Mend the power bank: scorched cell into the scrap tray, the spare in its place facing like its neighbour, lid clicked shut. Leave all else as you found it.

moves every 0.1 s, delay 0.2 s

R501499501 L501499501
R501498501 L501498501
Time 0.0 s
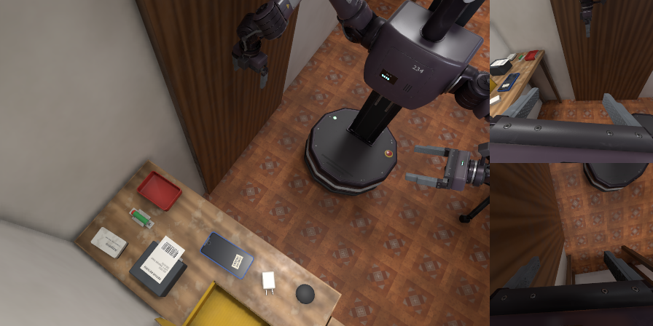C565 R504722435500600500575500434110e557654489 L614698340418542540553525581110e729709343

R501494501e499495497 L500494501e498495499
R500488501e499489498 L500488502e498488499
R500483501e499483498 L501483502e499483499
R501479501e499480497 L501479501e498480499
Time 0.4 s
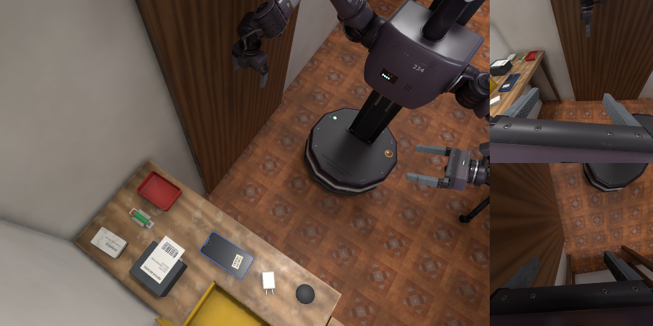C565 R504719435500600500575500434110e557651489 L614695340418542540553525581110e729706343

R501475501e501478495 L501475501e496478498
R501474501e502478494 L501474501e495479497
R500477501e500480496 L500477501e496480498
R500480501e499480497 L500479501e498480499
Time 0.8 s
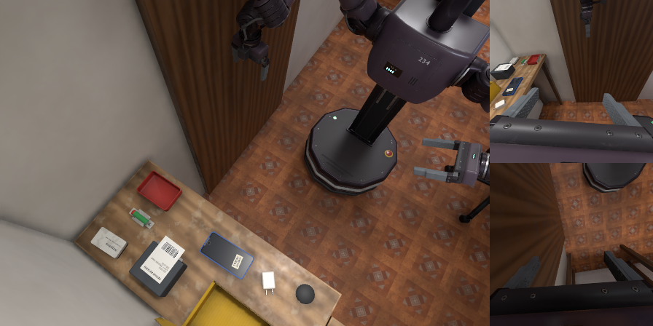C565 R504708435500600500575500434110e557641488 L614684340418542540553525581110e728697343

R501480501e499480497 L501480501e499479499
R501479501e499480497 L501479501e499479499
R501479501e499480497 L501478501e498479499
R501479501e499480497 L501478501e498480499
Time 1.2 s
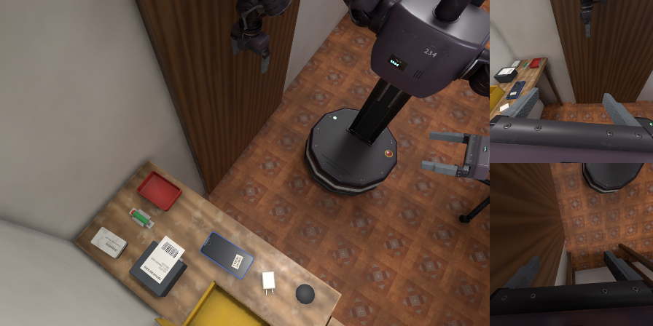C565 R504699435500600500575500434110e557632488 L614675340418542540553525581110e728688343

R501479501e499480497 L501479501e498480499
R500479501e499480497 L500480502e498480499
R500479502e499480497 L500479502e498479499
R501479502e500480497 L501478501e498479499
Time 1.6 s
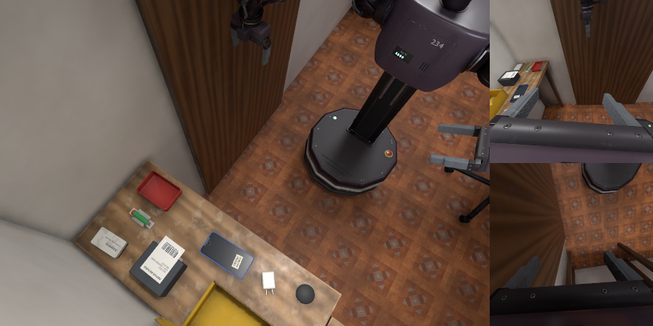C565 R504690434500600500575500434110e557623488 L614665340418542540553525581110e728678343

R501480501e499481497 L501480501e498481499
R501479501e499480496 L501479501e498481499
R501479501e499480497 L501479501e498480499
R501481501e498481498 L501481501e499480499
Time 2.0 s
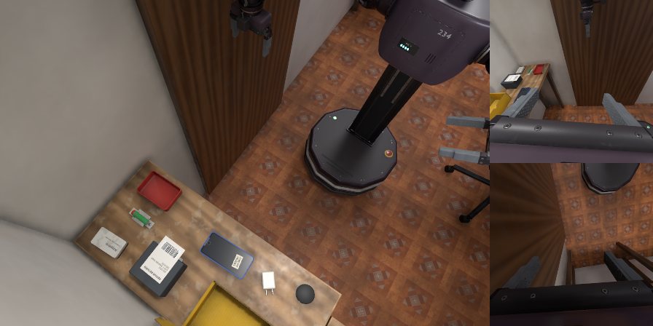C565 R504681435500600500575500434110e557613488 L614656340418542540553525581110e728669343

R501486501e497482499 L501485502e501481501
R500491501e498488498 L500490502e500487500
hold
R501499501
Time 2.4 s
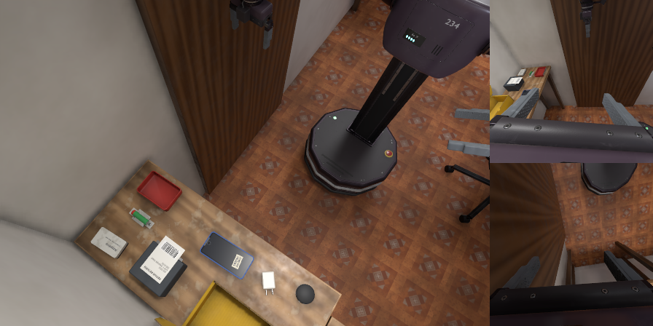C565 R504674435500600500575500434110e557606489 L614650340418542540553525581110e729661343

hold
R501498501
hold
R503500500499497500468 L499501502500499500468
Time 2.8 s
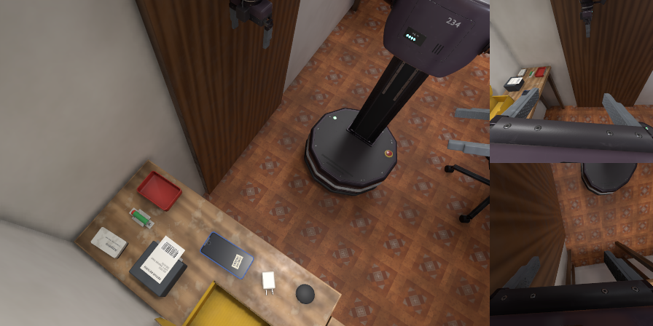C565 R504674434500600500575500434110e557606489 L614650340418542540553525581110e729661343

R515506493496481499500e504497509 L485515499501496497500
R528513486492463498500e504499518 L470529496501493494500
R533516483490457498500e497506523 L464535496501492493500
R533516482489456499500e492512523 L463536496502491492500
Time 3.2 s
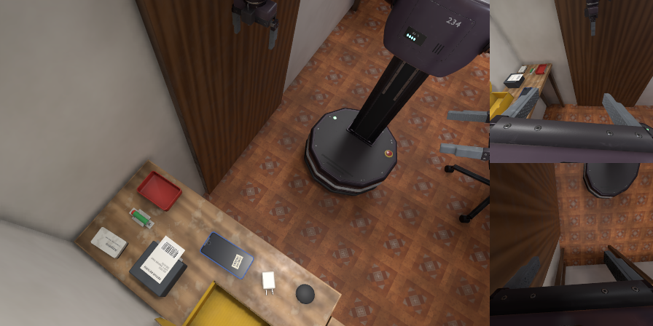C565 R510677431502600494591496459110e558605494 L607656339418545536549522584110e725663341

R533515483488456501500 L463536496502490492500
R533515483487456503500 L463536495501490493500
R534515482487457504500 L464535495501491493500
R534515482486457505500 L465535495502491493500
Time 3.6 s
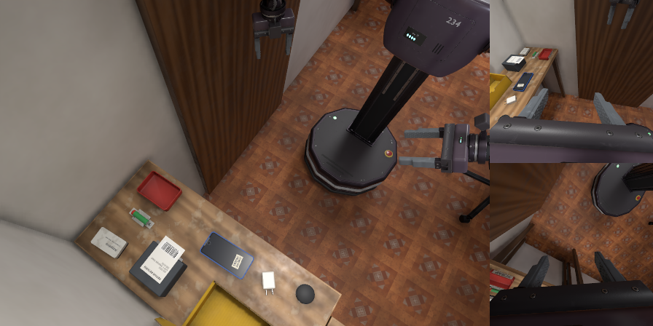C565 R524685422509598481596496527078e555611504 L590673337420554526539514591078e712666336

R534515482485457506500 L465536495502490493500
R534515483485458508500 L464536495501490493500
R533514483484459510500 L464535495501491493500
R533514482483460511500 L465535495501491492500
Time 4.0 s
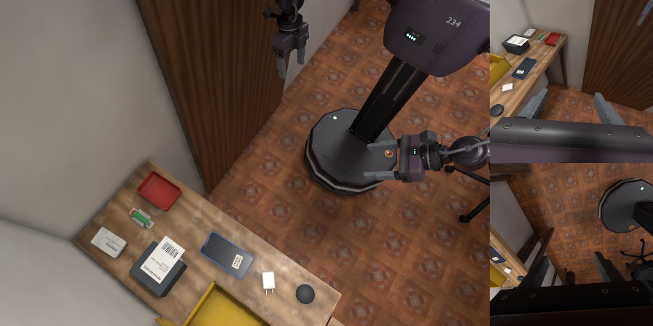C565 R539692413516594468558517580078e553615509 L573689335424562517528508596078e697669334

R533515482482461512500 L465535495501490492500
R533515483481461513500 L465535495501490493500
R534515483480461515500 L468532496501491494500
R534515482480462517500 L472528496501492494500
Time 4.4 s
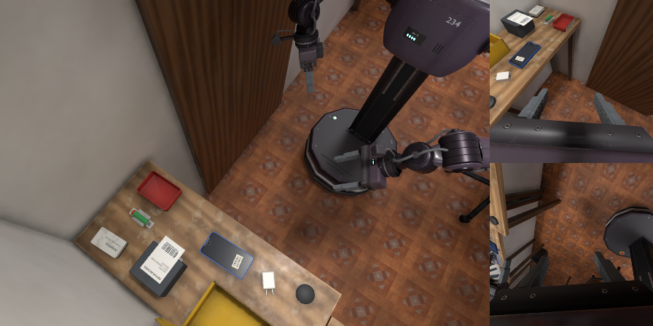C565 R554699405523587456496546589078e551619511 L557706333430571509515503599078e678671335

R533515483480464518500 L477524496501493495500
R533514483479465518500 L481520497501495496500
R533514482478465519500 L490511498500497498500
R533515482477466521500 L498502500
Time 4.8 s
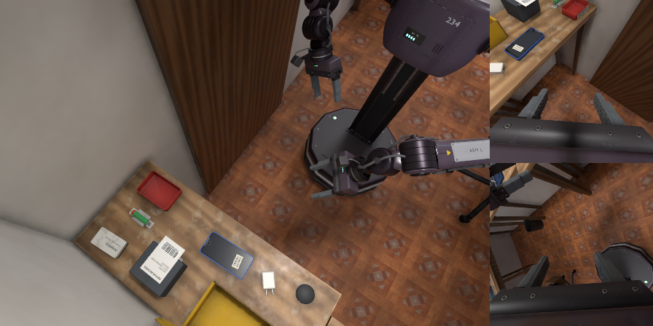C565 R568706396528578445439559552078e548620506 L546717331436576503505500600078e664672339

R534515482477468523500
R534514483477470523500
R530513484478473522500e489511470
R526513486480476521500e488516472
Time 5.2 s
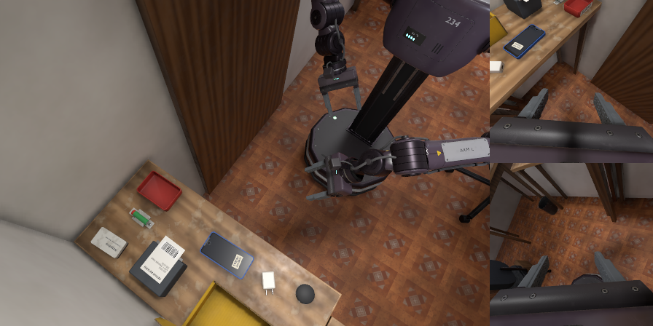C565 R583712388534568435408539494078e545621494 L545718331436577502504501600078e663672340

R524512487481479519500e487520475
R522510489483482517500e490518476
R513506494489489511500
hold
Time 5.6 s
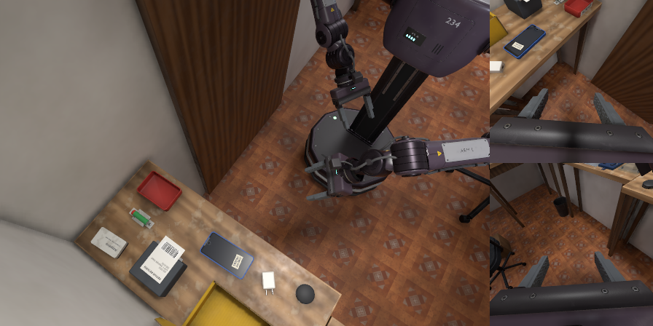C565 R594717382537559429410504457078e540628483 L545718331436577502504501600078e663672340

hold
hold
hold
R501500500
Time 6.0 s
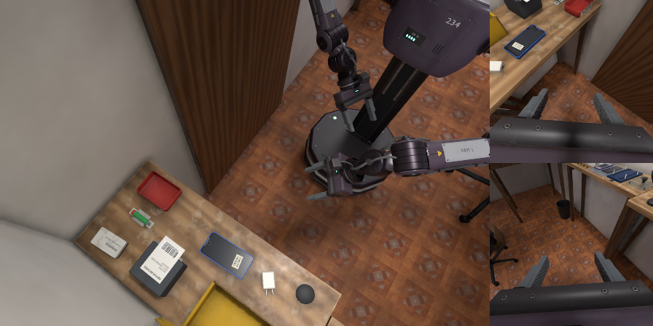C565 R595718381537558428411499454078e539629482 L545718331436576502504501600078e663672340

hold
L502499501
hold
hold
hold
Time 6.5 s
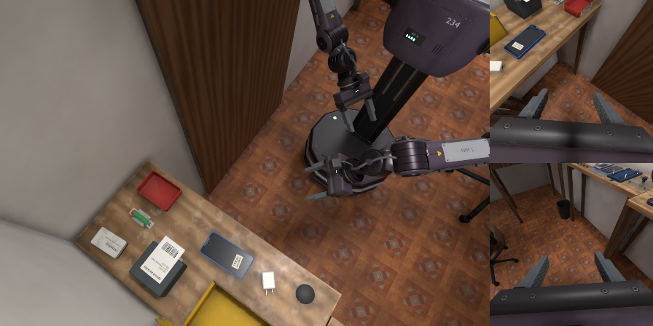C565 R595718381538558428411500454078e539629482 L545718331436577502504501600078e663672340

B501500499
B504502498
L501499500 B508504495
B512505492
B516507490
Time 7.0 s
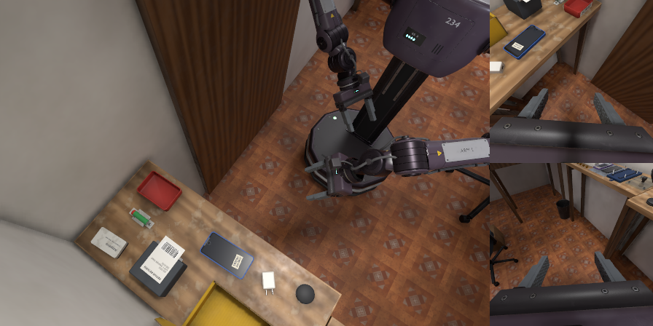C565 R594718381537558427411499454078e539629481 L544718331436576503505501600078e662672338

B520509488
B523510485
B527512483
B530513481
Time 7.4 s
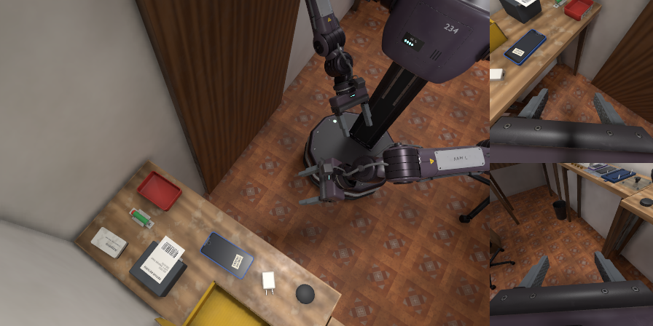C565 R589718375535558426410500457078e537629477 L537718327436577505508501600078e654672329

B534514478
B537516477
B540517475
B542518473
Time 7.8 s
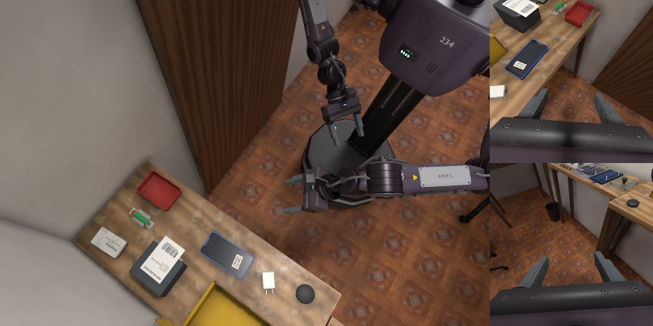C565 R579718365530558424407499463078e533629469 L524718320436576509515501599078e640672314

B544519472
B546519471
B548520470
B549521469
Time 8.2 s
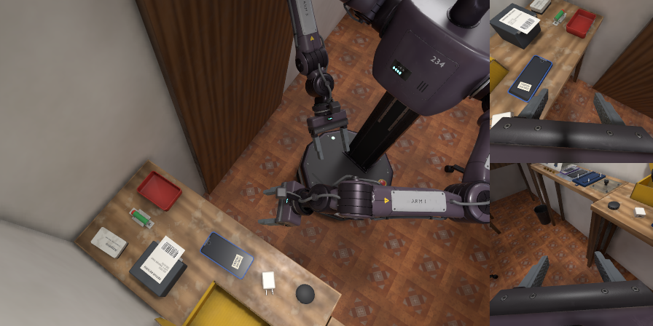C565 R564718352523558422404500471078e527629460 L506718312437576514523501597078e621672297

B550521468
B550521468
B551521468
B551521467
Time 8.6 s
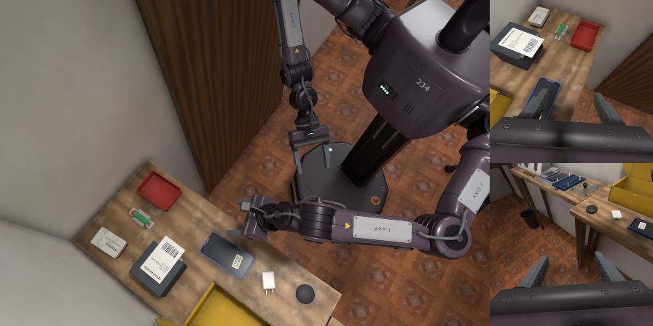C565 R546718339516558420402500481078e520629451 L484718306439576520532500595078e597672278

B551521467
B550521468
B549521469
B548520470
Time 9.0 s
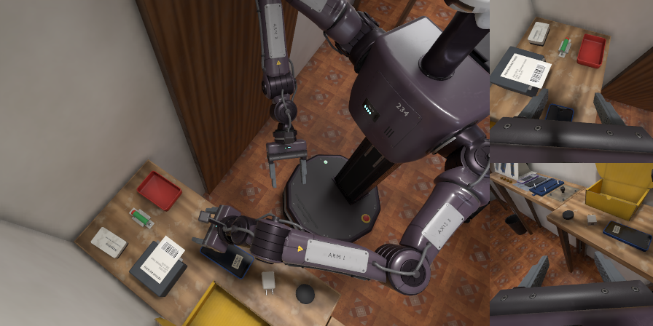C565 R526718329507558419400500491078e512629442 L461718301441577527542500591078e570672263

B546520471
B544519472
B542518474
B540517475
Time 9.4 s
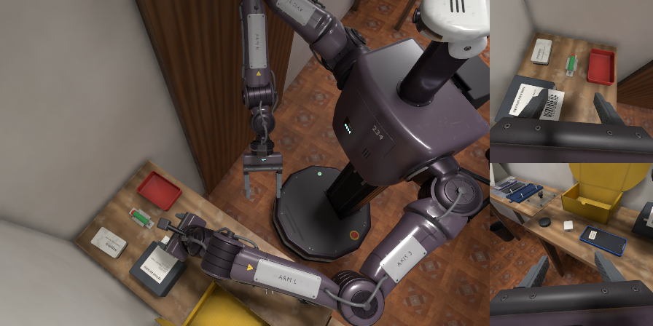C565 R506718320500558419400500500078e503629434 L439718299444577532550500587078e545672250

B537515476
B533514478
B530513481
L503498501500500500500 B527512483
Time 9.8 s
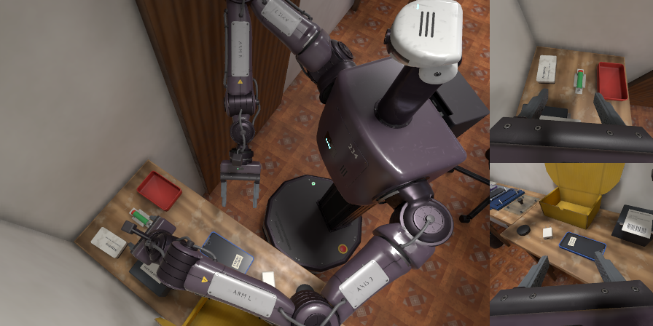C565 R490718314493558419400500508078e496629429 L421718299447577536557500582078e524672242

B524510485
B520509487
B516507490
B512505493
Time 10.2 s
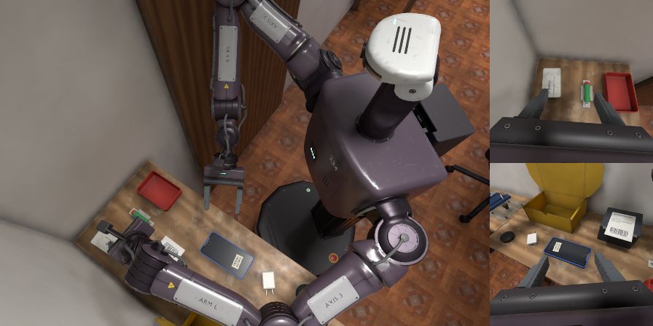C565 R479718311489558419401500513078e491629426 L409718299449577539561500579078e510672238

B508504495
hold
hold
L502499500
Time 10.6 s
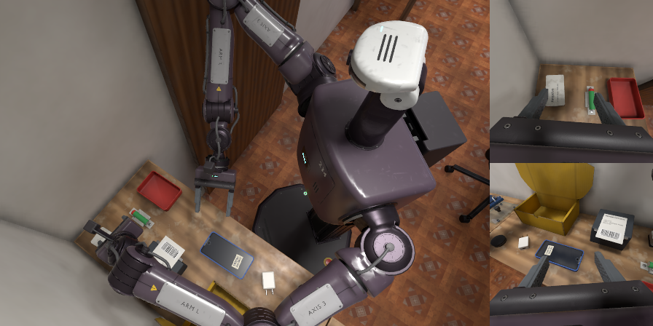C565 R474718310488558420401500515078e489629425 L404718300450577540563500578078e505672236

hold
hold
hold
hold
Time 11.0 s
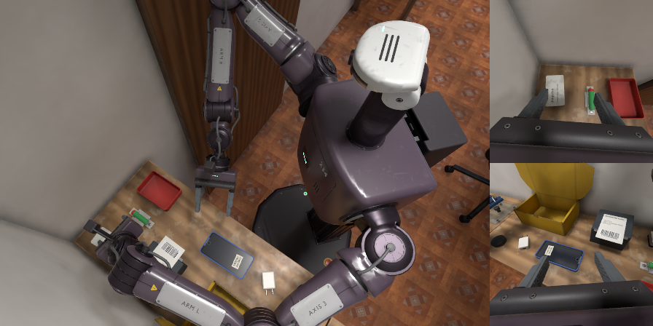C565 R474718311488558420401499515078e489629425 L405718300450577540562500578078e505672237

hold
L501502499500499500497
L495518494500496499497
L488535488499494499500
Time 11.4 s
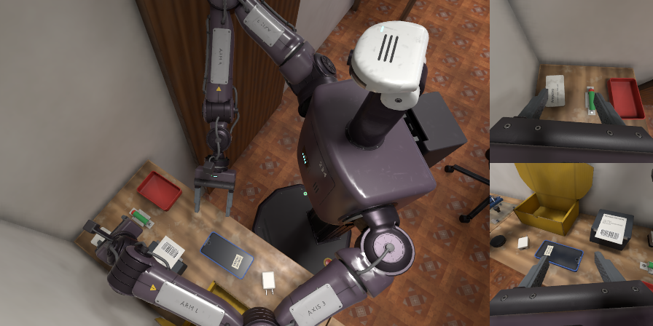C565 R474718310488558420401500515078e489629424 L404718300450577540562500578078e505672237

L487538487499493499500
L489532489500493499500
L493524491500495500500
L496515494499497500500
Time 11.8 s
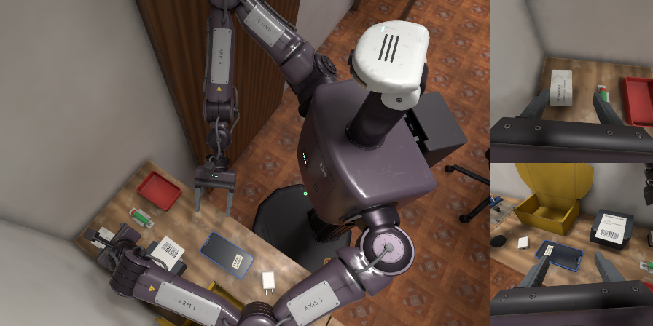C565 R474718310488558420401500515078e489629424 L399732295448578534555500584075e504677241

L499507497
hold
hold
L501499500
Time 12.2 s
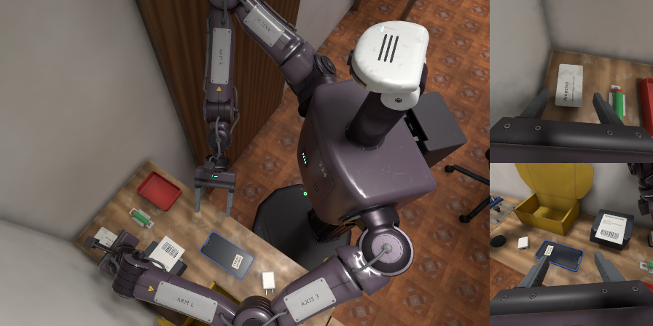C565 R474718310488558420401500515078e489629424 L397738293447579532552500586075e503679242

hold
L500501500
L493511503
L487521506
L485522507
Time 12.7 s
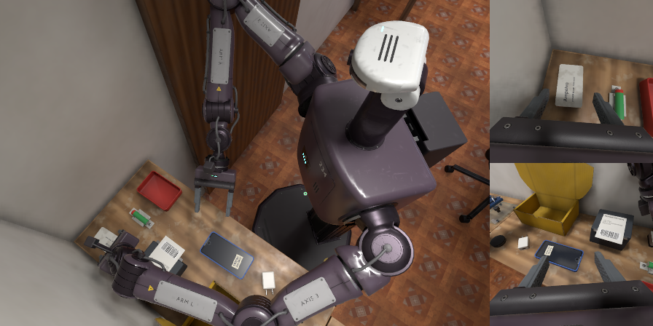C565 R474718310488558420401500515078e489629425 L396740293447579532552500586075e502679245

L488518506500499501500
L492513505
L496508503
L500503501
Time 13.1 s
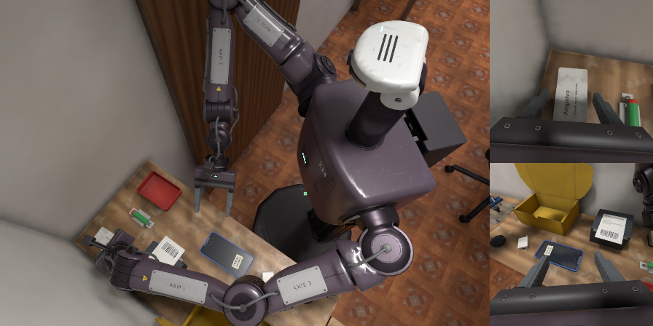C565 R474718311488558420401500515078e489629424 L389749296447578532551500586075e498681256

hold
hold
L502499499500500500460
L502499499500500500460
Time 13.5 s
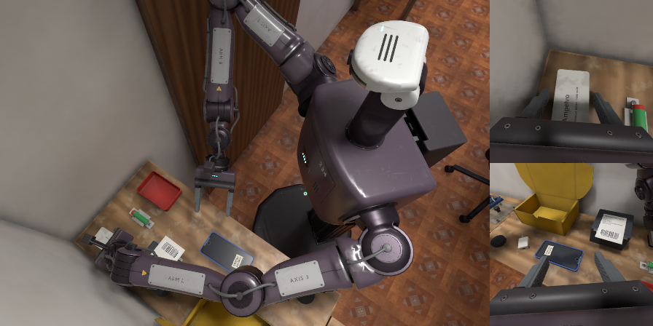C565 R474718310488558420401500515078e489629425 L388751297446578532551500586075e498681258

L502499500500500500460
L503499500500500500460
L503499500500500500460
L503499500500500500490
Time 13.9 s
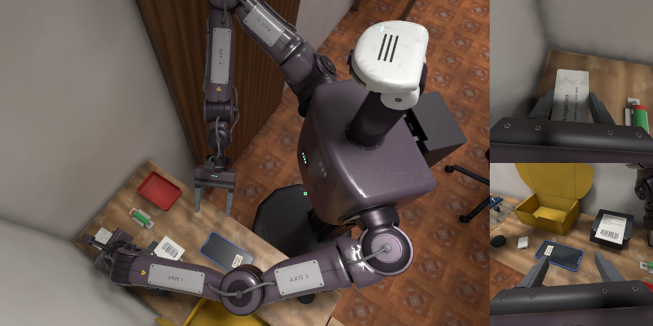C565 R474718311488558420401500515078e489629425 L388751297447579531551500586057e498681259

L503499500500500500490
L503499499501500500490
hold
L503499499500500500500
hold
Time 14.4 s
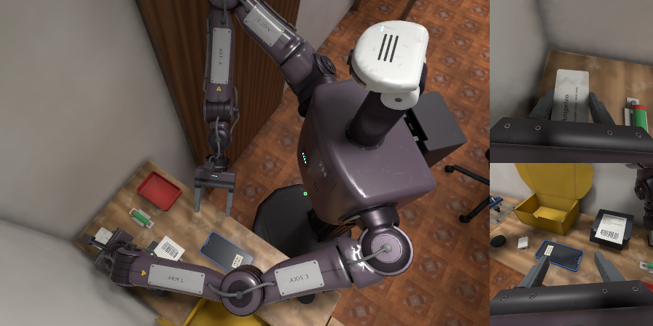C565 R474718311488558420401500515078e489629424 L388751297447578532551500586057e498681259

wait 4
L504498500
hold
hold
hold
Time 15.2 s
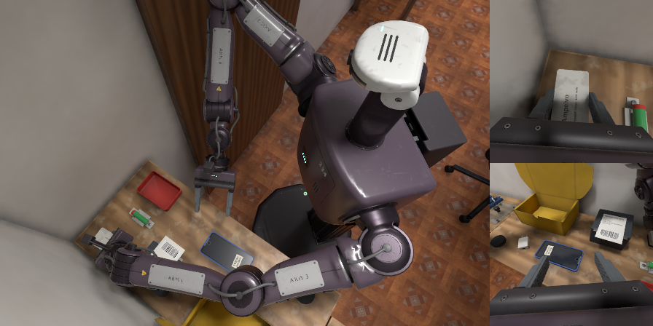C565 R474718311488558420401500515078e489629424 L389751297447578532551500586057e498681258

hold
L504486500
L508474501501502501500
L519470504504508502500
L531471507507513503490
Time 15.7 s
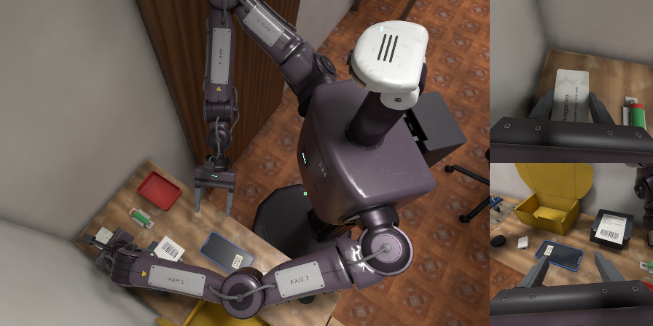C565 R474718311488558420401500515078e489629425 L389747297447578532551500586058e499679254

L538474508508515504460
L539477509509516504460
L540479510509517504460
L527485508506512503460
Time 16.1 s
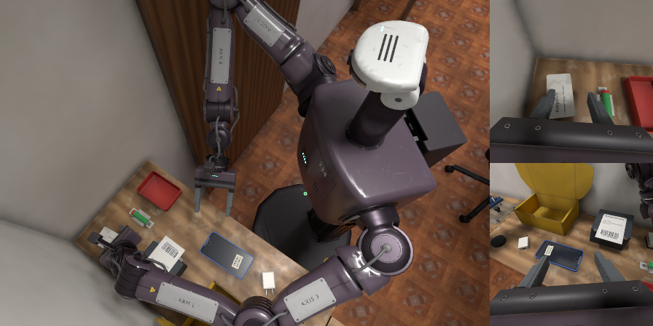C565 R474718310488558420401500515078e489629425 L402735300450572549567495574047e508681236

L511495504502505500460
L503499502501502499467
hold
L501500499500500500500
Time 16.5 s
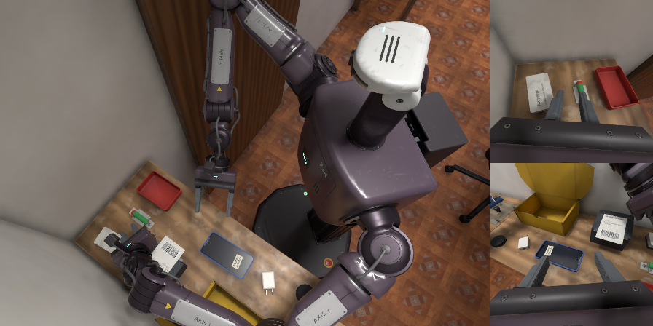C565 R474718310488558420401500515078e489629424 L411730302456567560577492564011e511681231

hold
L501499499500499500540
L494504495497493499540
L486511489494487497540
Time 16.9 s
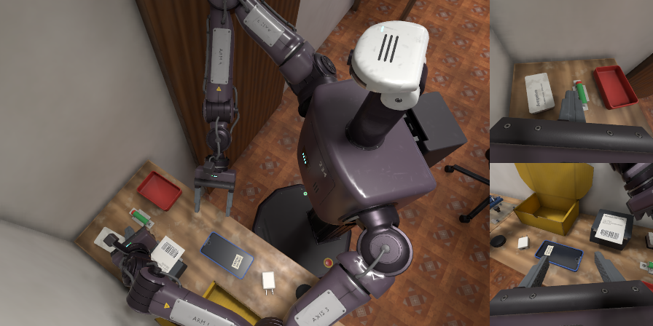C565 R474718310488558420401500515078e489629424 L411730302456566561577492564000e511681231

L483514487493485496540
L484513487493485497540
L486512488494486497540
L488510489495488498530
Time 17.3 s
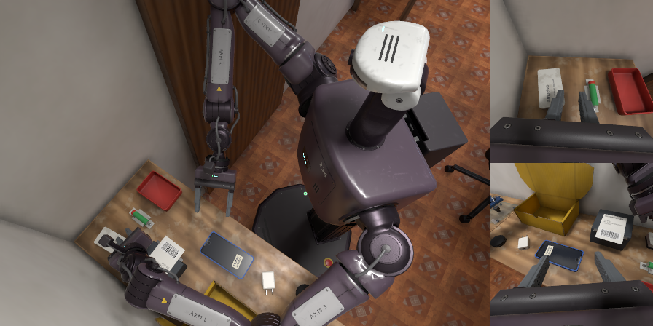C565 R474718310488558420401500515078e489629424 L404735298450573546563495577039e508681236

L492507492495491498500
L495504494496493499500
L498501497
L500500499500499500500
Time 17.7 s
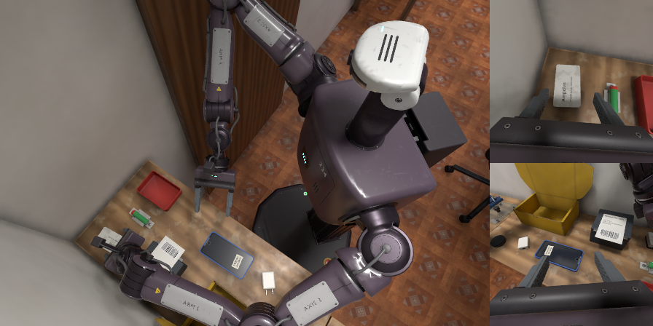C565 R474718310488558420401500515078e489629424 L399739294446578531549499587076e505680240

hold
hold
L502499500
hold
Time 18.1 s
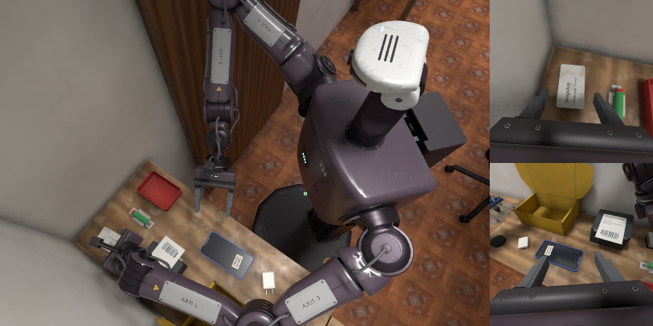C565 R474718310488558420401500515078e489629424 L399740293445578530548500588076e505680240

L498505502
L490515506
L487521508
L488518507
L491513505
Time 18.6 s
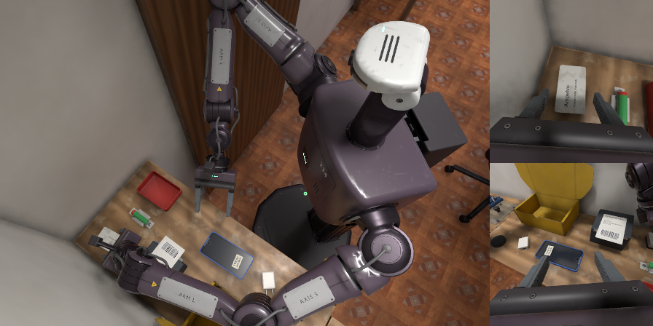C565 R474718310488558420401500515078e489629424 L395746296445578530548500588076e502682247

L495509503
L498505501
hold
hold
